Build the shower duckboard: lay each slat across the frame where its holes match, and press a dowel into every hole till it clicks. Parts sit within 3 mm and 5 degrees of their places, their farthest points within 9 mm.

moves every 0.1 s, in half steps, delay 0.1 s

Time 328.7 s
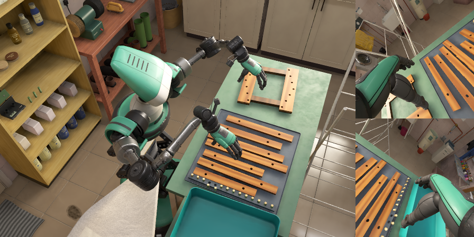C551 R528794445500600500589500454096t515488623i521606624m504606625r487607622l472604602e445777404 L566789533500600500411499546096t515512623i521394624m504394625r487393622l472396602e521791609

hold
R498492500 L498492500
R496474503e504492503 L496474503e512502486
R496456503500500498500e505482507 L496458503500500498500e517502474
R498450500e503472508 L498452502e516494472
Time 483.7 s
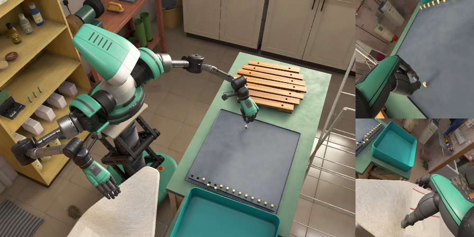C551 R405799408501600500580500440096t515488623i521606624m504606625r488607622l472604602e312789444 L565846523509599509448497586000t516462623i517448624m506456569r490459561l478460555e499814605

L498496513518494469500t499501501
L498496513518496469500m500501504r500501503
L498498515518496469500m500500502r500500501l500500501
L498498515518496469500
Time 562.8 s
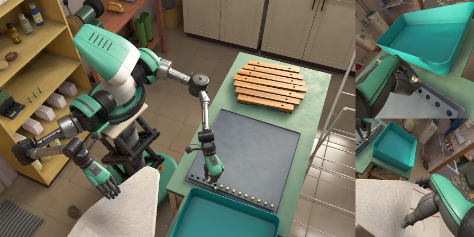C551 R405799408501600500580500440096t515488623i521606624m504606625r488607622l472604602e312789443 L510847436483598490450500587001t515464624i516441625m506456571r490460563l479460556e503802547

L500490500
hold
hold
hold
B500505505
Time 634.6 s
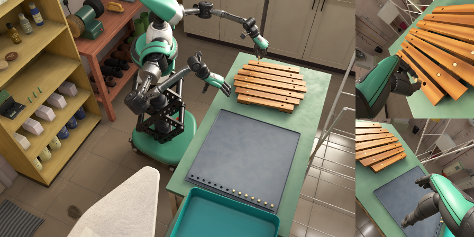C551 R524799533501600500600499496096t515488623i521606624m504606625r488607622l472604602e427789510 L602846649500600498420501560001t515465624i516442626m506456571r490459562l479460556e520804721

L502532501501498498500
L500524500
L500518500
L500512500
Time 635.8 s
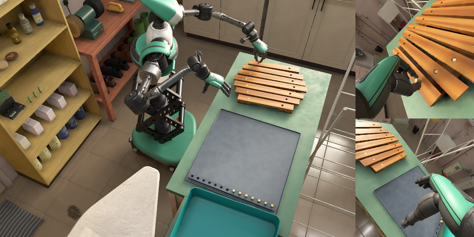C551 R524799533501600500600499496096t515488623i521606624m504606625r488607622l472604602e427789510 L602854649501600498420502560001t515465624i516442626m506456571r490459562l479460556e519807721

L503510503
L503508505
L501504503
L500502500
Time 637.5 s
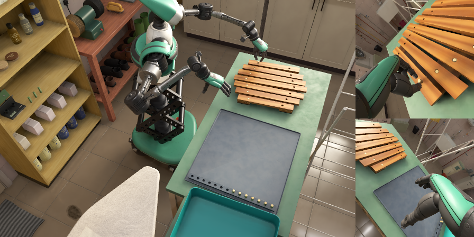C551 R524799533501600500600499496096t515488623i521606624m504606625r488607622l472604602e427789510 L601851651498600501420498560009t515470624i515437626m507456571r490459563l479460557e520805721

L489490507510500509500m500500502r500500502
L494494505l500501501
L497496501501500503500i500499500r500500502
Lr500501501
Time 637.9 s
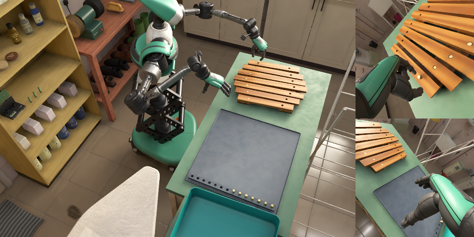C551 R524799533501600500600499496096t515488623i521606624m504606625r488607622l472604602e427789510 L599849652492600506420490560025t515480624i515425626m507456573r490459565l478461559e521804720

Lm500500501l501500501
L499500502
L492508506
L486518512
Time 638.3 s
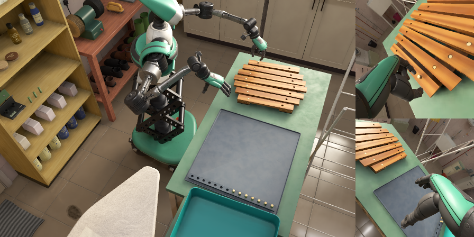C551 R524799533501600500600499496096t515488623i521606624m504606625r488607622l472604602e427789510 L598849652492599506421490560025t515481624i515425626m507456574r490460566l479461560e520804720

L488524511
L494526505
L499532502
L499542502e498508499
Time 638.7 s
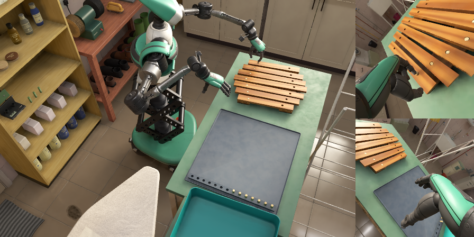C551 R524799533501600500600499496096t515488623i521606624m504606625r488607622l472604602e427789510 L597853653493600505421491560024t515481624i515426626m507456574r490460566l479461560e519806722

L501546504
L498554508
L498554514i499495501
L499550516
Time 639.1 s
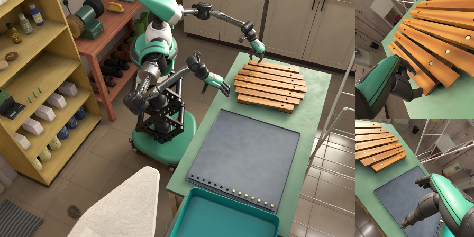C551 R523799533501600500600499496096t515488623i521606624m504606625r488607622l472604602e427789510 L597856653495600503420494560023t515481624i516430624m507456574r490460566l479461560e519807723

L497544518i499493501
L497544516i499492502
hold
Li498492503
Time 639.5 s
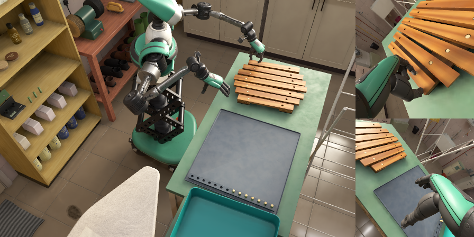C551 R523799533501600500600499496096t515488623i521606624m504606625r488607622l472604602e427789510 L597856654496600503421495561023t515481624i516429624m507456574r490460566l479461560e518807723

L498542512
L497528510i498491502
L498508506i498490502
L502482501503498503500i498491501
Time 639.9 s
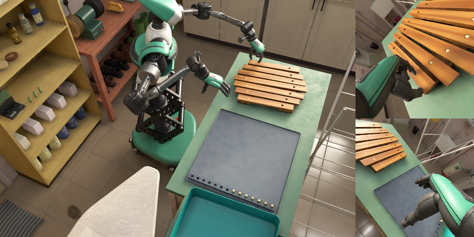C551 R523799533501600500600499496096t515488623i521606624m504606625r488607622l472604602e427789510 L597855654494600504421493560025t515481624i515425626m507456574r490460566l479461560e518806723

L506458494497498495500
L507446490495500490500i500501500
L504458493495500490500i501506499
L501478496495500494500i501506499
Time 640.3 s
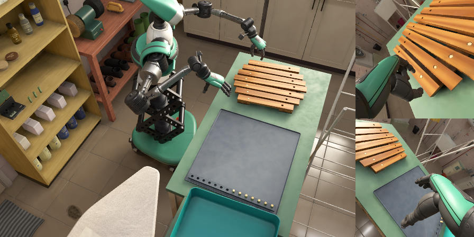C551 R524799533501600500600499496096t515488623i521606624m504606625r488607622l472604602e428789510 L598847653500600501420499560027t515481624i514422626m507456574r490460566l479461560e518804725

Li501504499
hold
hold
hold
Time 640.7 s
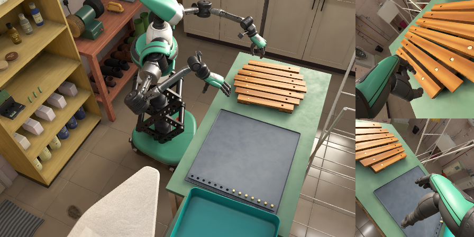C551 R524799533501600500600500496096t515488623i521606624m504606625r488607622l472604602e427789510 L599846652500600500420500560025t515481624i515425625m507456574r490460566l479461560e518804725

hold
B500498498
B502492491
B504483481
B506473470
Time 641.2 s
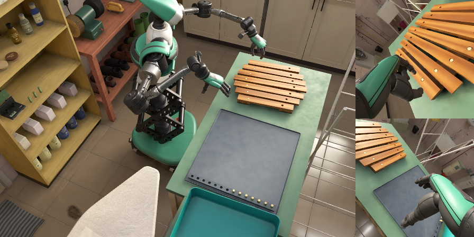C551 R523798531501600500600499494096t515488623i521606624m504606625r488607622l472604602e425789508 L599846649500600499421501561025t515481624i515425625m507456574r490460566l479461560e521804720

B508463460
B509455451
B510449444
B511443438
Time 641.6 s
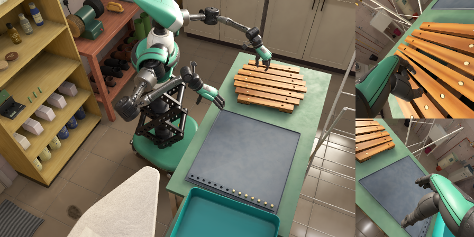C551 R511799504500600500598500482096t515488623i521606624m504606625r488607622l472604602e410789493 L602846612500600500429500571025t515481624i515425625m507456574r490460566l479461560e534804690

B511438432
B511434428
B512432425
B512431424
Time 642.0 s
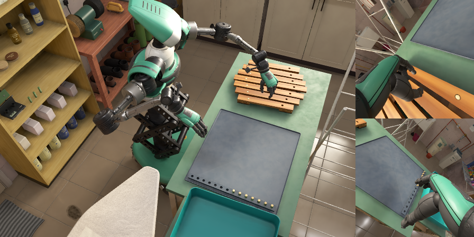C551 R486799466500600500593500462096t515488623i521606624m504606625r488607622l472604602e383789475 L596846553500600500445500584025t515481624i515425625m507456574r490460566l479461560e546804642

B512431424
B512433426
B511436430
B510441435
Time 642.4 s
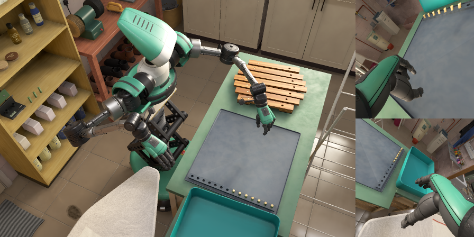C551 R450799431501600500582500443096t515488623i521606624m504606625r488607622l472604602e352789463 L576846492500600500465500594025t515481624i515425625m507456574r490460566l479461560e547804591

B510446441
B510453448
B508461457
B506470467
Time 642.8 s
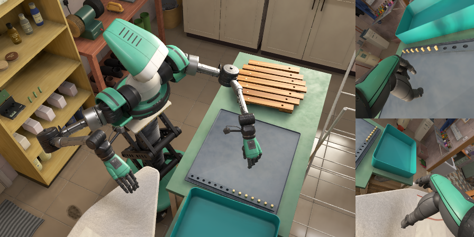C551 R417799410501600500571499430096t515488623i521606624m504606625r488607622l472604602e328789459 L552846450500600500481500598025t515481624i515425625m507456574r490460566l479461560e541804555

B505479476
B503488486
hold
hold
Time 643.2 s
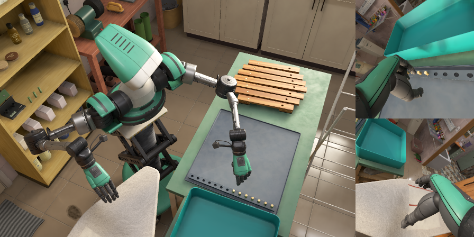C551 R405799404501600500567499426096t515488623i521606624m504606625r488607622l472604602e321789458 L542846435500600500487500599025t515481624i515425625m507456574r490460566l479461560e538804544

hold
hold
hold
L492502486t500498500i500502500
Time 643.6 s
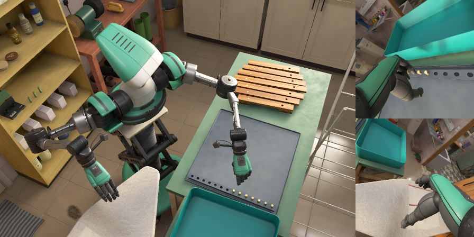C551 R406799405501600500567499426096t515488623i521606624m504606625r488607622l472604602e321789458 L543846436500600500487500599025t515481624i515425625m507456574r490460566l479461560e538804544

L488506477t500493500i500508500
L482510466500502500500t500499500i500501500
L478516464t500494499i500506499m500500498r500500499l500500499
L483518473t500497500i500504500m500501500r499500500l500501500
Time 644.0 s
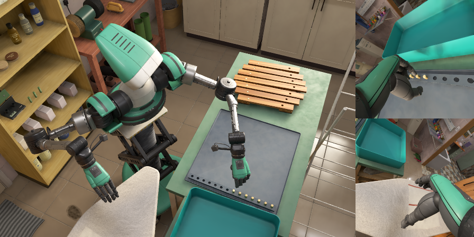C551 R405799405501600500567499426096t515488623i521606624m504606625r488607622l472604602e321789458 L540848431500600500488500599020t515477624i515429625m507456574r490460566l479461560e535805538

L492520486t500496500l500500501
L498512496t500497500i500503500m500500501r500500501l500500501
Lt500499500i500501500
Lt500495499i500506499m500500499r500499499l500500499
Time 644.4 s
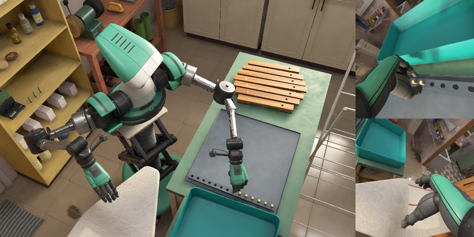C551 R405799405501600500567500426096t515488623i521606624m504606625r488607622l472604602e321789458 L538851428500600500488500599012t515473624i515434625m507457574r490460566l479461560e534806536

Lt499500500i499500500m499500500r500499500
L500502500t500496499i500504499m500500499r500500499
L504512498t500501500i500499500m500500501r500500501
L507522496t501496499i501504499m500500499r500500499
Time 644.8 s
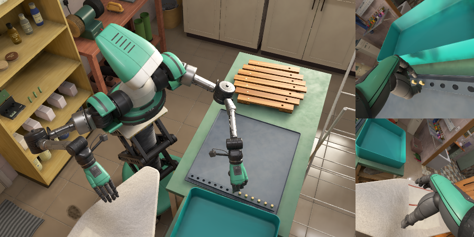C551 R405799405501600500567499426096t515488623i521606624m504606625r488607622l472604602e321789458 L538851428500600500488500599008t515470624i515437625m506457574r490460566l478461559e534807536

L507528496t500493498i501507498m500500497r500500497l501500498
L506530499t501491498i501509498
L502528499t499503501i499495501m500500502r500500501l500500501
L500520500i499492502m500500502l500500502
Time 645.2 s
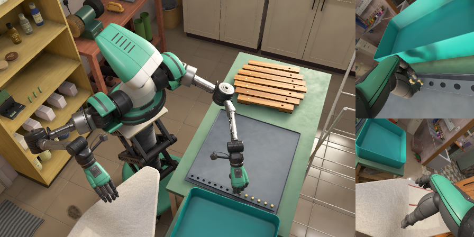C551 R405799405501600500567499426096t515488623i521606624m504606625r488607622l472604602e321789458 L540857427500600500488500599000t516463622i516444623m507457571r490460563l479461557e533809535

L501512502t499508502i498491502m500500502
Lt500507502i500497501m500500501r500500501
Lt500506502i500499500
Lt500502501
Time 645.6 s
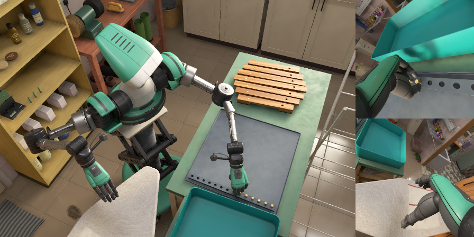C551 R405799405501600500567499426096t515488623i521606624m504606625r488607622l472604602e321789458 L540859427500600500488500599010t515471624i515435625m507457574r490460566l479461559e533810536

Lt500499500
hold
L498496501
Lt500499500
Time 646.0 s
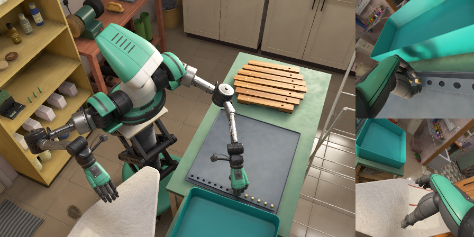C551 R405799405501600500567499426096t515488623i521606624m504606625r488607622l472604602e321789458 L540859427500600500488500599011t515472625i515436625m507457574r490460566l479461559e533810536

L501498502
hold
hold
hold
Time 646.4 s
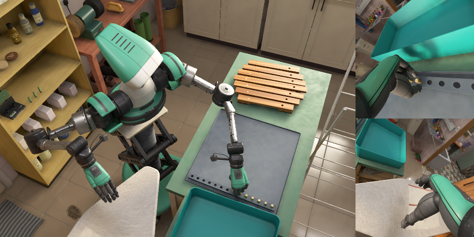C551 R405799405501600500567499426096t515488623i521606624m504606625r488607622l472604602e321789458 L540859428500600500488500599010t515471625i515436625m507457574r490460566l479461559e533810536

Lt500494500i500503501
hold
Lt500494500i500505500
Lt500498499i500503499
Lt500497499i500505499m500500498r500500499l500500499
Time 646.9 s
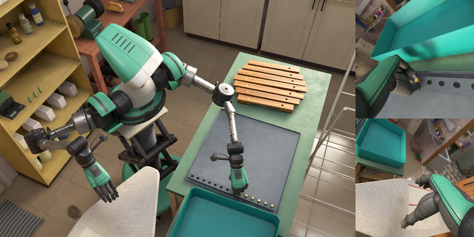C551 R405799405501600500567499426096t515488623i521606624m504606625r488607622l472604602e321789458 L540859428500600500488500599002t515465625i516440626m507457574r490460566l479461559e533810536

Lm500500497r500500498l500500498
L500492500r500500497
L500480500t500497499m500500498l501499498
L500464500
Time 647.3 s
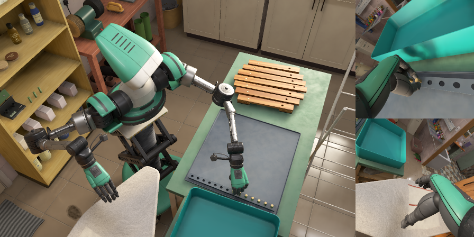C551 R405799405501600500567500426096t515488623i521606624m504606625r488607622l472604602e321789458 L540857427500600500488500599001t515465624i516441626m507457571r490460563l479461557e533809536

L500448500
L498444501e508470498
L498452501
L500468500
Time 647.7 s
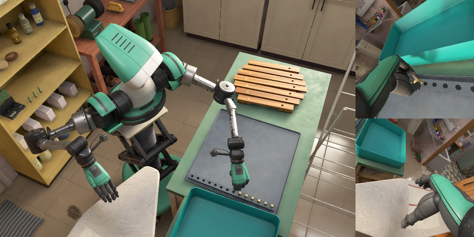C551 R405799405501600500567499426096t515488623i521606624m504606625r488607622l472604602e321789458 L540847428500600500488500599001t515465624i516441626m507456571r490460563l479460557e535804536

L500484500
hold
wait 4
L500502500
hold
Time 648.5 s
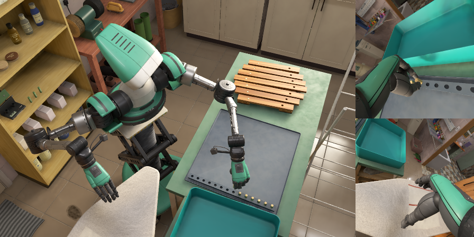C551 R405799405501600500567499426096t515488623i521606624m504606625r488607622l472604602e321789458 L540845427500600500488500599001t515465624i516441626m507456571r490460563l479460557e535804536

L500502500
hold
hold
L510498515500498500500
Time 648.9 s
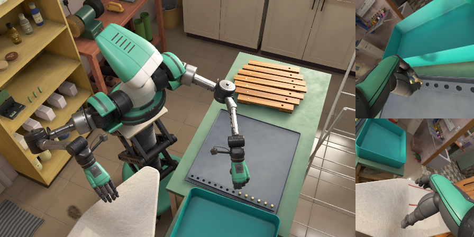C551 R405799405501600500567499426096t515488623i521606624m504606625r488607622l472604602e321789458 L540846427500600500488500599001t515465624i516441626m507456571r490460563l479460557e535804536

L522498533500496500500
L536498555500492500500
L546498573500490500500
L555496586500490500500
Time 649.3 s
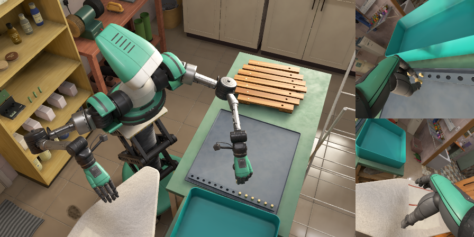C551 R405799405501600500567500426096t515488623i521606624m504606625r488607622l472604602e321789458 L546845438500600500482500598001t515465624i516441626m507456571r490460563l479460557e538804546

L559496593498488501500
L560496595498488501500e513490593
L559498593500488500500e508488587
L559498593500488500500e502484585
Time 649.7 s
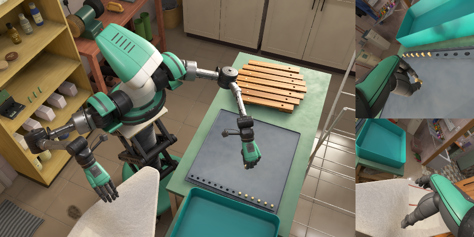C551 R405799405501600500567499426096t515488623i521606624m504606625r488607622l472604602e321789458 L559845457500600498474502597001t515465624i516441626m507456571r490460563l479460557e541803565

L559498593500488500500
L560496595500488500500
L560498595501488502500
L559496593501488502500
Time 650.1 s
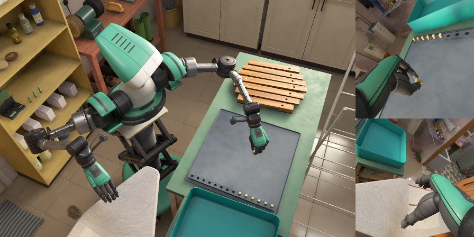C551 R405799405501600500567499426096t515488623i521606624m504606625r488607622l472604602e321789458 L571844477500600498465502594001t515465624i516441626m507456571r490460563l479460557e540800582

L559498593500488500500
L559496593500488500500
L559498593500488500500
L560498595500488500500
